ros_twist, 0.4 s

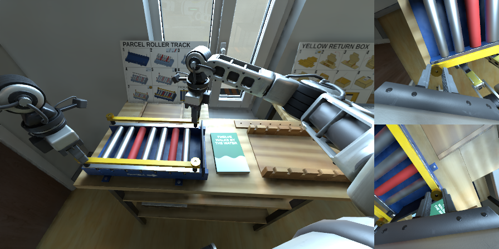R 497 -176 103, 0 0 -100, 79 -61 0, 27. L 431 209 101, 1 -1 -100, -78 -63 0, 27. Base. Head -17 44. Camera 119 -25 448, 69 -21 -69, -29 -96 0

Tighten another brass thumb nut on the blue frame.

right_twist: {linear: {x: -0.001, y: 0.002, z: 0.000}, angular: {x: 0.01, y: -0.01, z: -1.95}}
right_gripper: {position: 0.000}
left_twist: {linear: {x: -0.001, y: 0.000, z: 0.000}, angular: {x: -0.01, y: -0.01, z: -1.94}}
left_gripper: {position: 0.017}
cmd_vel: {linear: {x: 0.000, y: 0.000}, angular: {z: 0.000}}
head: {pan: 0.00, tilt: 0.00}
